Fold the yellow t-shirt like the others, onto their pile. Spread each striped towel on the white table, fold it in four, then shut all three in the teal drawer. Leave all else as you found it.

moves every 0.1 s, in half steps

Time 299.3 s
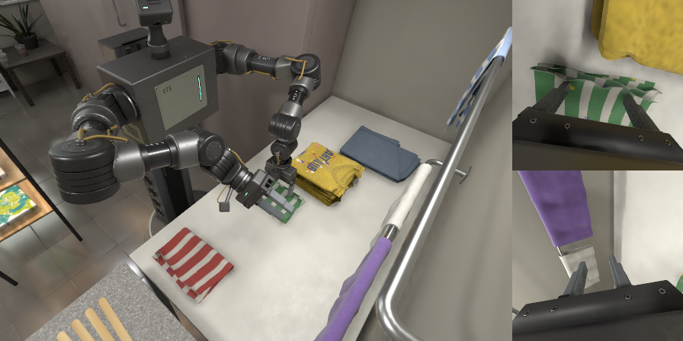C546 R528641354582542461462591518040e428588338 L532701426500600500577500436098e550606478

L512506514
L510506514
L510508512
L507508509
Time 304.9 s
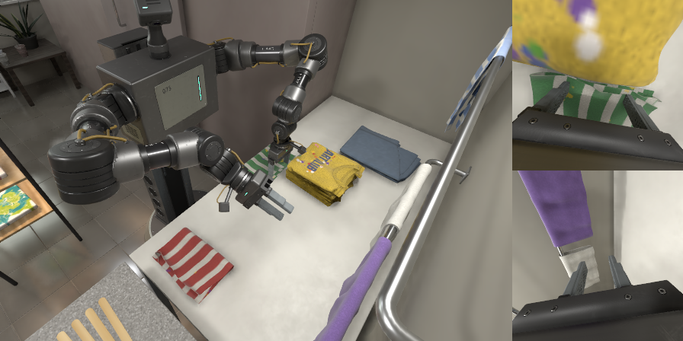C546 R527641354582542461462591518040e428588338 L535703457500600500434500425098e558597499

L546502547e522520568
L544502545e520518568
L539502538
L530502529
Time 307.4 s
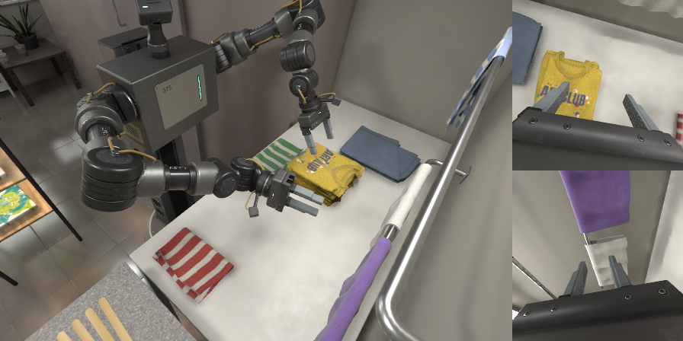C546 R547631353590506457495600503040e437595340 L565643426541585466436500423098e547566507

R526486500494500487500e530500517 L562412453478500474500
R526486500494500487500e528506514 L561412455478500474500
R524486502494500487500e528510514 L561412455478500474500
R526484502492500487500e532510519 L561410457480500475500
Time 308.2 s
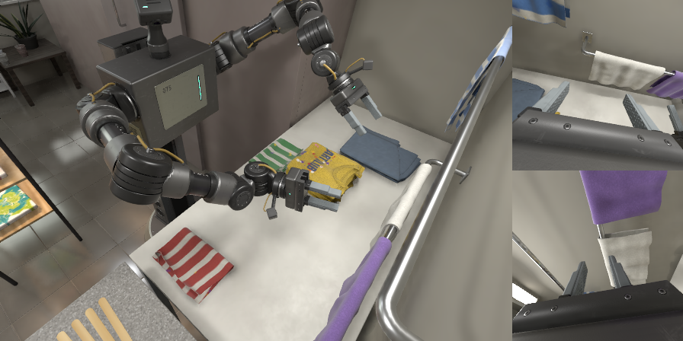C546 R558625353590486458512599494040e448598346 L590608409564555446436500423098e544561507

R524482504494500487500e528520518 L558414464480500475500
R526478502494500485500e530516519 L561412471479500477500
R526478502492498485500e529518521 L562412477481500479500
R526478502492500485500e526532514 L569412488481500479500
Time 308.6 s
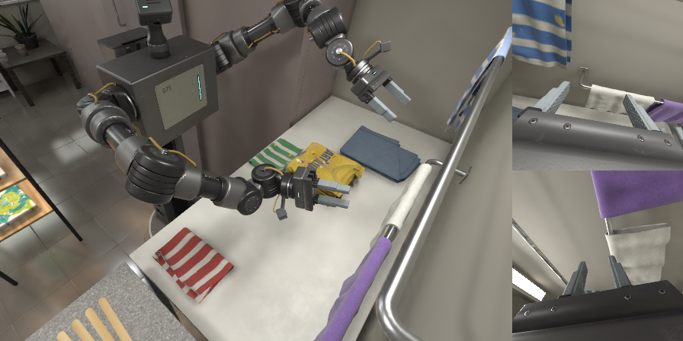C546 R563621353588476459522597490040e453602350 L602591403571537440436500423098e544561506

R524476504492500485500e523538511 L572414495481500477500
R524474504492500485500e522540515 L577414501481500477500
R524472502492500485500e520540513 L576416505481500477500
R524472502492500485500e520542515 L579414512481500479500
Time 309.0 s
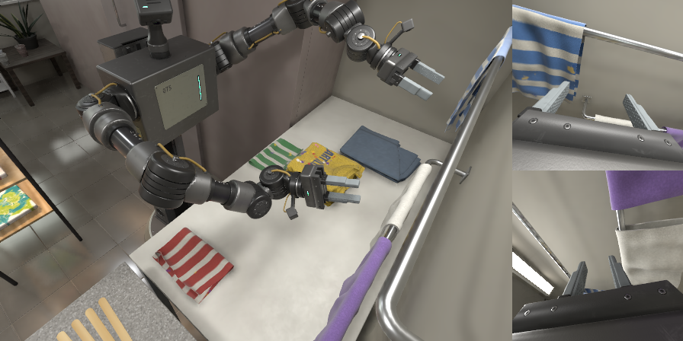C546 R568616354585466460531594485040e457609352 L616574404575519437436500423098e545562507

R524474504494500485500e519542519 L577418514481500479500
R520478503494500487500 L565430514485500482500
R514484502495500491500 L549448511488500486500
R506490501 L525472508493500491500
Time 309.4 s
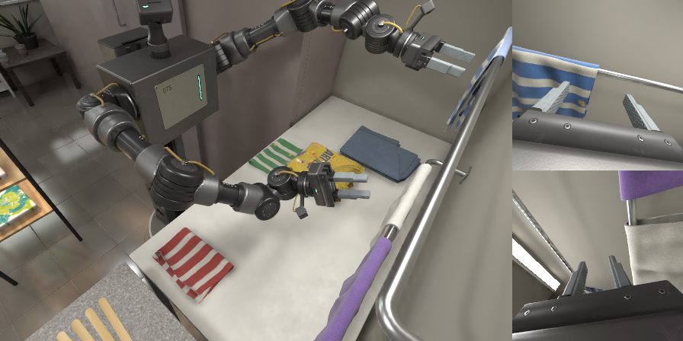C546 R571612354582458461538591482040e461615356 L628562406577505436436500423098e547565507

L510488503497500495500
hold
L498500500
hold
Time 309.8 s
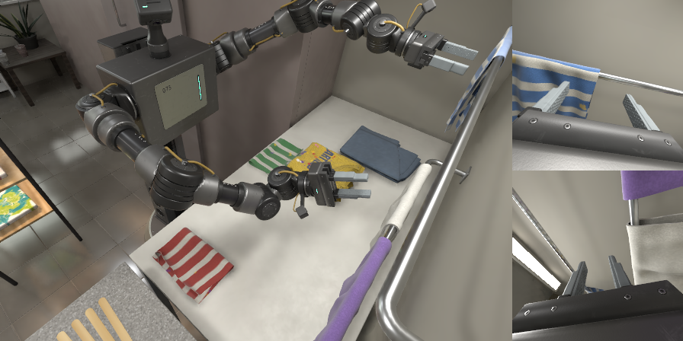C546 R571612354582458462538591482040e461615356 L629561406577503436436500423098e547565507

L505500507
L513496520
L525490536498500500500
L538486546498500498500
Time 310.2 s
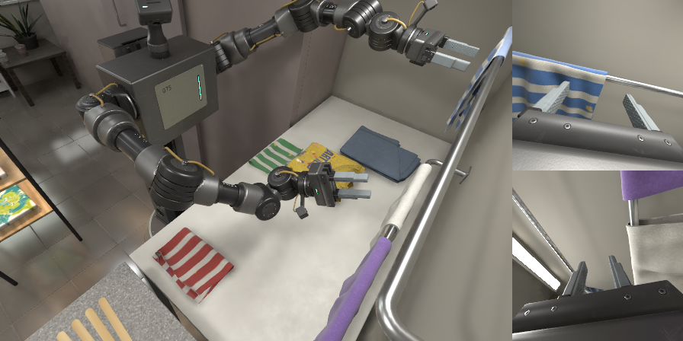C546 R571612354582458462538591482040e461615356 L632560411577503436436500423098e548566509

L544486545498500498500
L545488535498500498500
L540488518496500497500
L536490503
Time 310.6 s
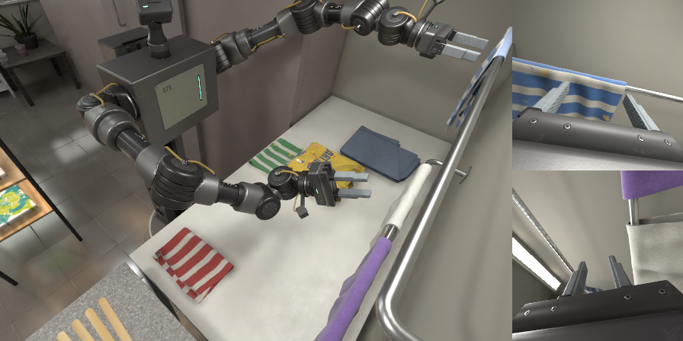C546 R571612354582458462538591482040e461615356 L641558417577501436436500423098e550568511

L532492491498500498500
L529494484
L520496487
L509498491
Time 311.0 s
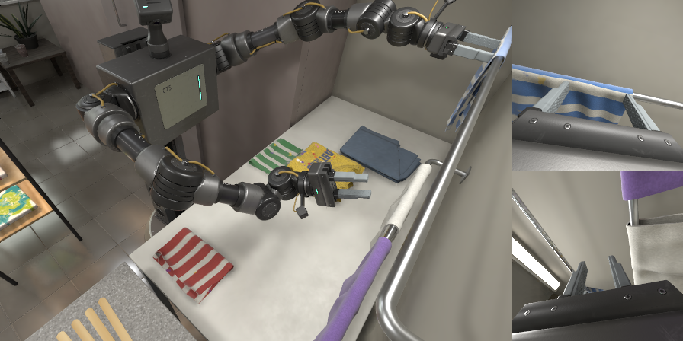C546 R571612354582458461538591482040e461615356 L646557414577500436436500423098e550571504

hold
hold
hold
hold
hold
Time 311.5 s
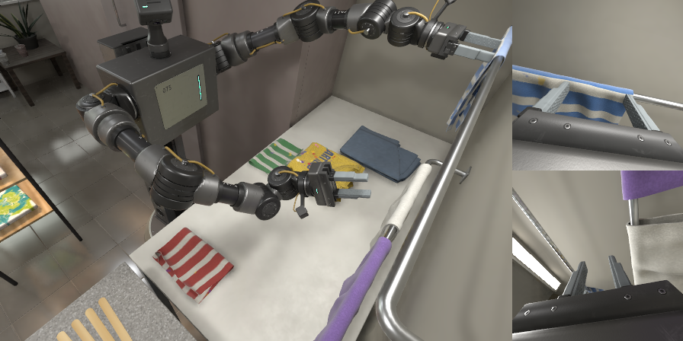C546 R571612354582458462538591482040e461615356 L646557414577500436436500423098e549571503

hold
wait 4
L502500500
L504500499
hold
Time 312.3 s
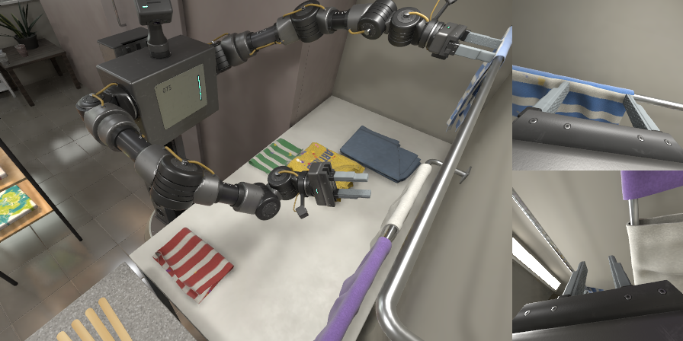C546 R571612354582458462538591482040e461615356 L646557414577500436436500423098e549572502

L503500496
L502500498
hold
hold
hold
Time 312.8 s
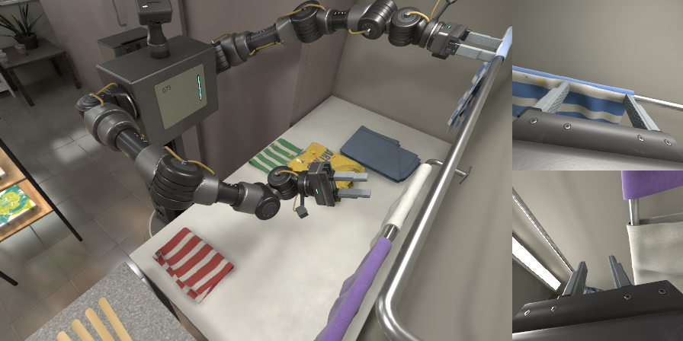C546 R571612354582458462538591482040e461615356 L646557414577500436436500423098e549572502

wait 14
L496500489
L489500482
L478500470
L471502461
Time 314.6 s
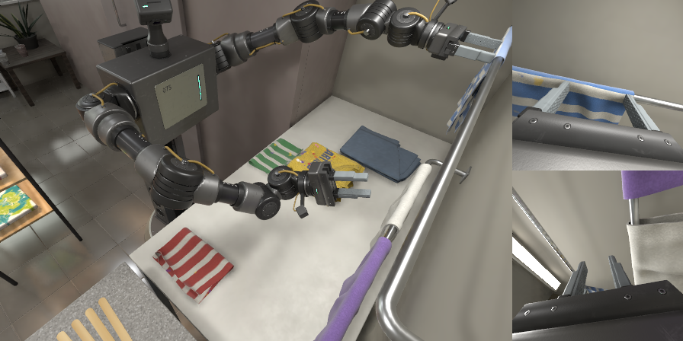C546 R571612354582458462538591482040e461615356 L644557412577500436436500423098e549571501

L468500457
L466500455
L468500457
L468502457
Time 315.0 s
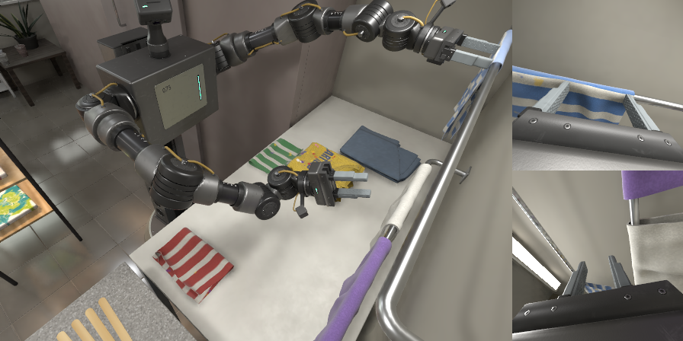C546 R571612354582458462538591482040e461615356 L638557404577500436436500423098e547570497

L468500457
L468500457
L471500461e482492473
L480502471
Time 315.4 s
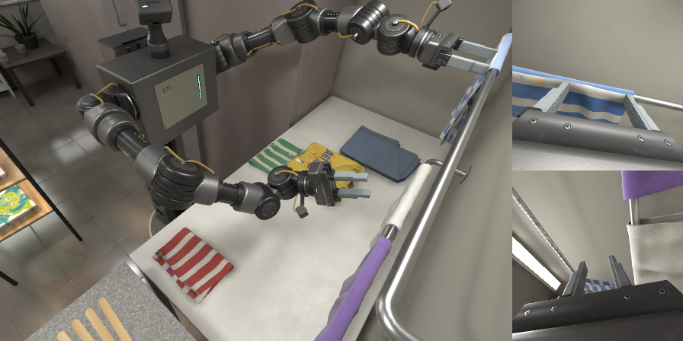C546 R571612354582458462538591482040e461615356 L632557397577500436436500423098e544569493

L491500482
hold
hold
L503502496
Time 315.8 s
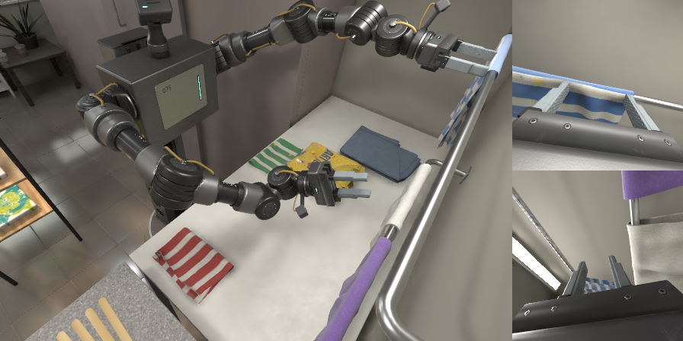C546 R571612354582458462538591482040e461615356 L630556395577500436436500423098e543569491

hold
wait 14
L496502489
L489502480
L478502468
